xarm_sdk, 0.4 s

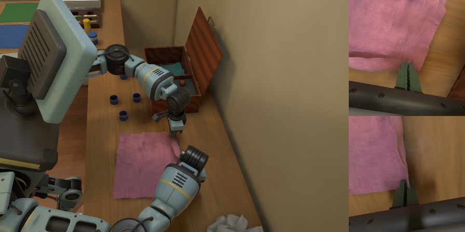R 603 -143 31, -5 8 -100, 100 0 -5, 3. L 603 105 31, -6 0 -100, 1 100 0, 2. Base. Camera 413 -596 959, 18 64 -74, 98 -19 7
right.set_servo_cartesian([602.5, -143.0, 30.9, -177.0, -4.8, 89.7])
right.set_gripper_position(23)
left.set_servo_cartesian([602.7, 104.7, 31.3, -180.0, -3.5, 179.6])
left.set_gripper_position(16)
base.move(0.0, 0.0, 0.0)

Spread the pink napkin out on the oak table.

right.set_servo_cartesian([602.4, -143.0, 31.0, -177.0, -4.8, 89.6])
right.set_gripper_position(251)
left.set_servo_cartesian([602.5, 104.6, 31.4, -180.0, -3.5, 179.6])
left.set_gripper_position(233)
base.move(-0.1, 0.0, 0.0)
